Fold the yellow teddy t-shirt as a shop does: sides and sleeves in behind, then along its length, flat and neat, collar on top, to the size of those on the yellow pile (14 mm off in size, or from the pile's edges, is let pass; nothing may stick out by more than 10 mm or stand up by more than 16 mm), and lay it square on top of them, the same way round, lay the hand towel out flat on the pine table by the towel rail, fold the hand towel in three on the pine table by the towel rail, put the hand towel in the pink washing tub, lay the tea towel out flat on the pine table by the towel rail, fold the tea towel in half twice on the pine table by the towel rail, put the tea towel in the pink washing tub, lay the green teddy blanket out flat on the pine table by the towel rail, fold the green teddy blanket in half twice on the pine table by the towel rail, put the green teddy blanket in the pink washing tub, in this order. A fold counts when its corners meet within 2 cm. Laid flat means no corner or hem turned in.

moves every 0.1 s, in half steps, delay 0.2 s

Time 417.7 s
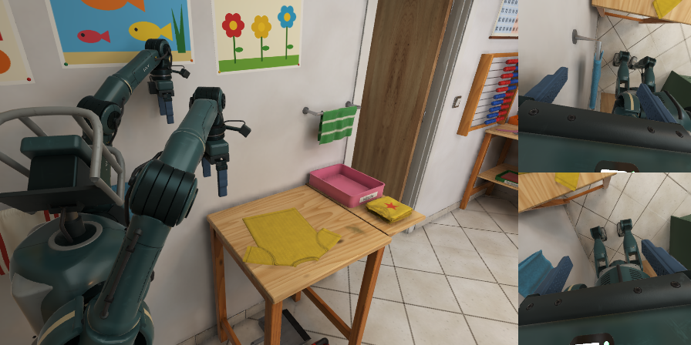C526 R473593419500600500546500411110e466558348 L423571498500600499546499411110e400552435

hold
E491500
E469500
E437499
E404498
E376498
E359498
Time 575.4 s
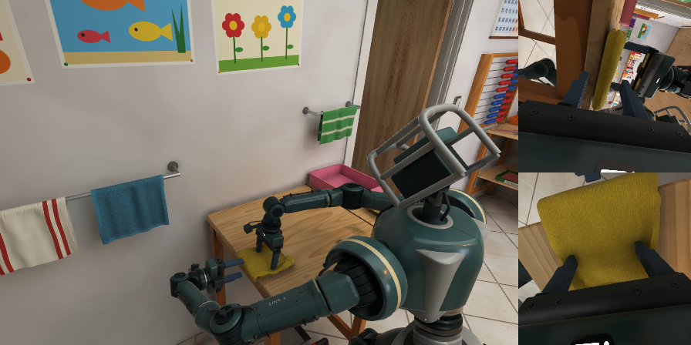C526 R509690458488599493450500587092e588637482 L490690447586514549512401507050e487659366

L522500513e505510496
L521500512500500500493e505510496
L513502506e504510498
L503502502501500498494e504508501
L502504501e505510503
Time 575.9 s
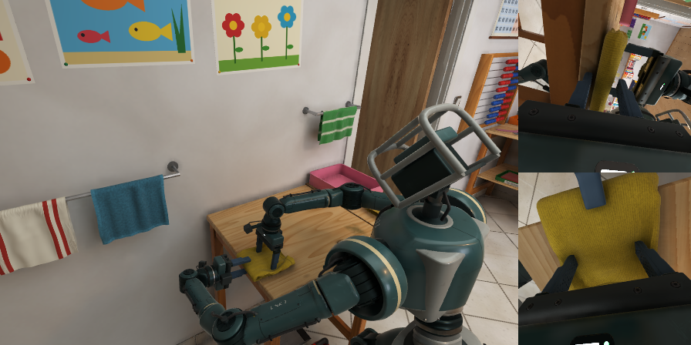C526 R509690458488599493450500587092e588637482 L495690451586514549513401507039e489662365

L502500501501500498492e503508502
Le504510501
L502498501501502498493
L502500501
L502500501500500500490
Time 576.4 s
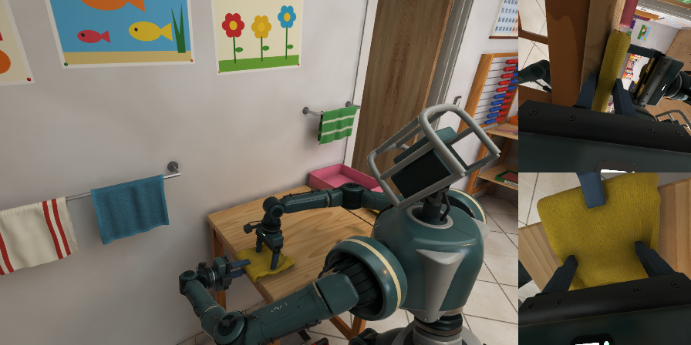C526 R509690458488599493450500587092e588637482 L495691450586514550512401507023e490664365

L502502501
L502500501500500500494
L502504501500500500494
L502504501
hold
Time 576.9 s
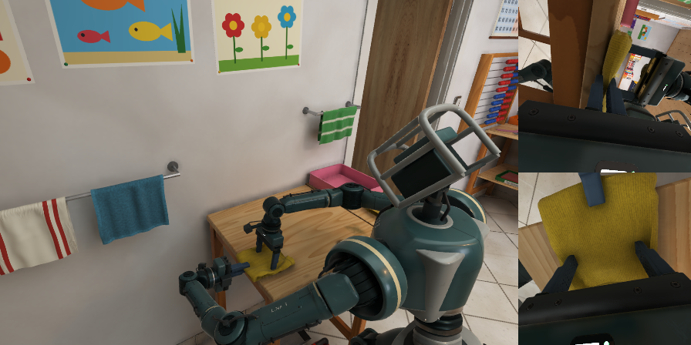C526 R509690458488599493450500587092e588637482 L495692450586514549512401508006e490664365

hold
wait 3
R502484501
R503464502e501476506
R503454502e503470507
R508454506500500500496e503474510 L502504501500500500500
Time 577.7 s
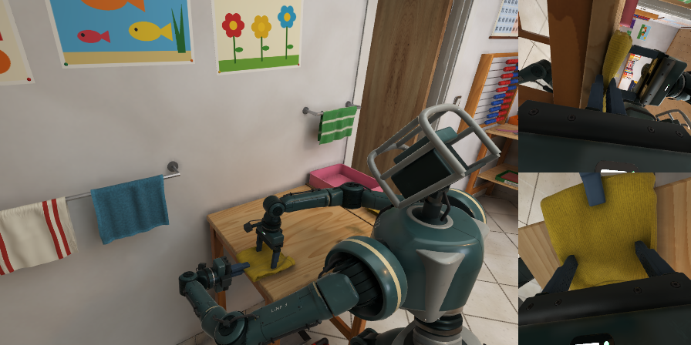C526 R509688458488599493450500587092e588636482 L495692450586514550512401507006e490664365

R530462516500500500497e521482532
R554468531e546488557
R568472538498500499497e555490564 Le503508502
R570472540498500499494
R568472538
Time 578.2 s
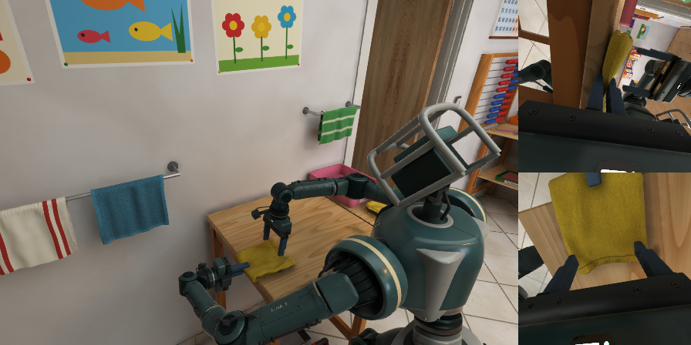C526 R517677463487599494450499587089e593630490 L495692450586514550512401507006e490664365

R568472538501500498497
R569472537
R569472537498500499492
R573478542497508500500
R578486545498514503492e586496541
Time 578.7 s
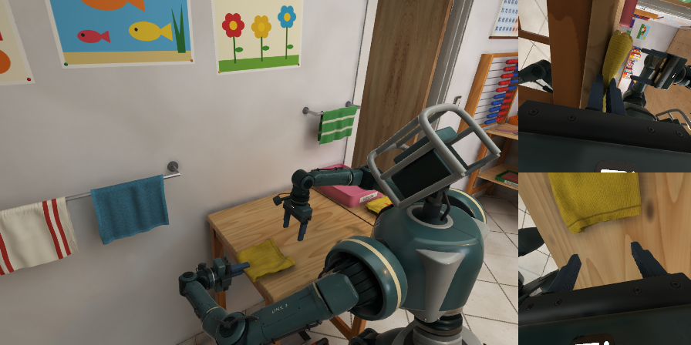C526 R536669473487599494451499587076e609628504 L495692450586513550512401506006e491665365

R581490548497518505500
R581488548497518505492
R580488547497518505500
R578488545498518506492
R580490547498518506500
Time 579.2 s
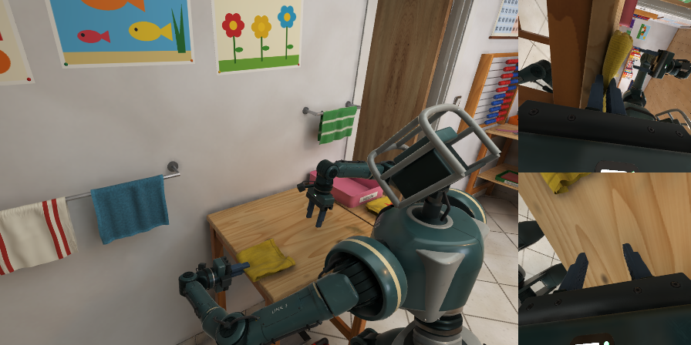C526 R557665485482598493463499593056e633628514 L495692450586513550512401506006e491665365

R580490547498518503492
R580488547498520503500e598494496
R575490543497518505500
R546494528498510503500
hold
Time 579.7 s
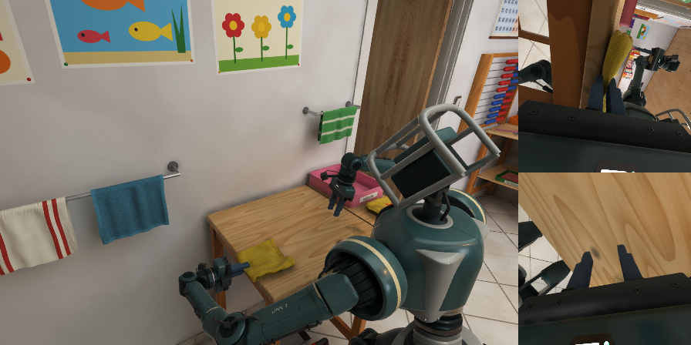C526 R578662498475597496480499598040e660629516 L495692450586513550512401506006e491665365

hold
hold
L498498499497500505500
L496490499494500508500
L497478500491500516500
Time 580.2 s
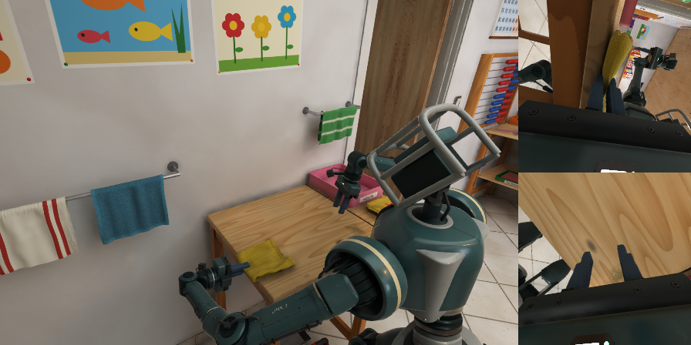C526 R582662500475597495482500598040e668629515 L495692450586514550512401507006e491665365

L502470501488500521500
L506466502485500524500
L508466503485500524500
L508462506486500527500
L511458508486500527500
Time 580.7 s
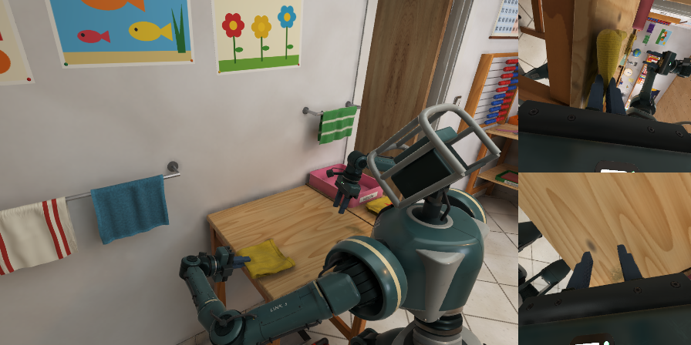C526 R582662500475597495482500598040e668629515 L495684451581536547531407518006e487657360

L516456509483500527500
L516456509483502527500
L519454511484500530500
L524454512482500532500e488464521
L525452513481500531500
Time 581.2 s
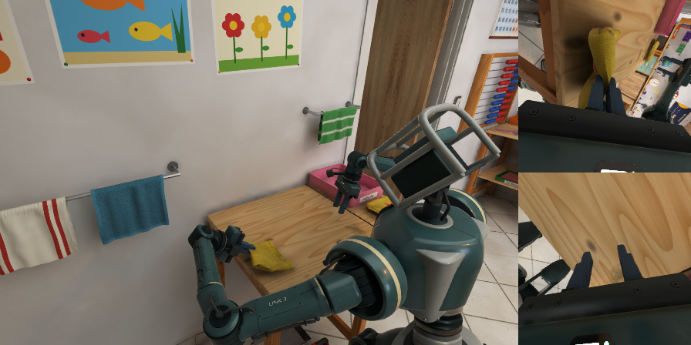C526 R582662500475597495482500598040e668629515 L499673453568562539554422531006e484648361

L526452516481500531500
L530456516482502532500
L533458519481502533500
L535460520481500533490
L535460520482500532500
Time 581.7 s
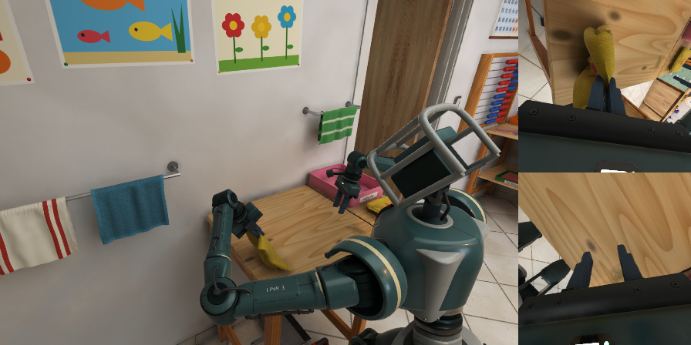C526 R582662500475597495482500598040e668629515 L506662457548583528572445541006e482641370

L535464517482500529500
L536468518482500529500
Re502500501 L537470521483500527500e513442568
L535466520485500528500e518420562
L528456515484500530500e524410556
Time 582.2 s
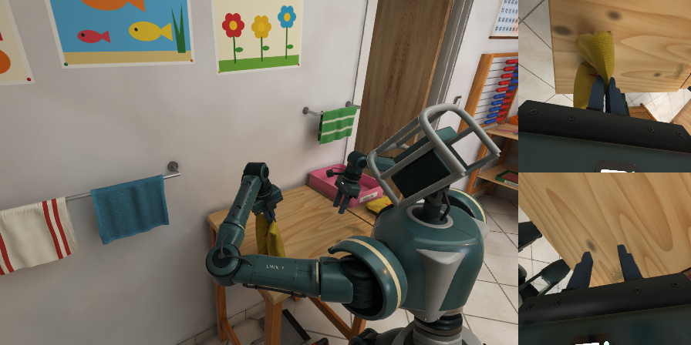C526 R582662500475597495482500598040e668629515 L515652462522597513584475548005e483632389

L522452511484500530500e530412551
R502500501 L513466506489500519500e522442531
hold
hold
hold
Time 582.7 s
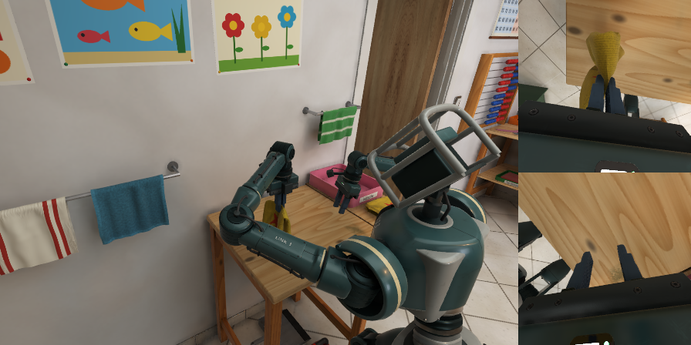C526 R583662500475597495482500598040e668629515 L521642466500600500587500550005e489612403

R500500500
L500500500
hold
hold
hold
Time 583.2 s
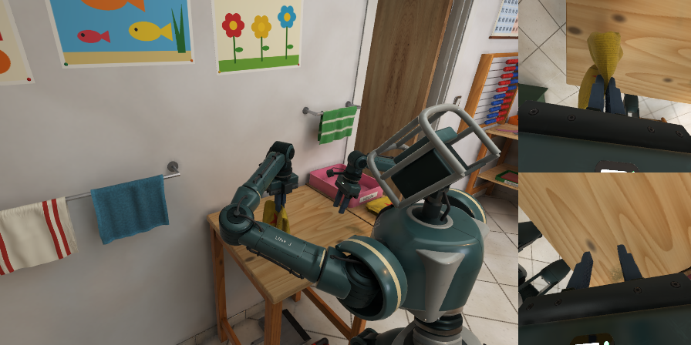C526 R582662500475597495482500598040e668629515 L521642466500600500587500550005e489612403

hold
hold
hold
hold
hold
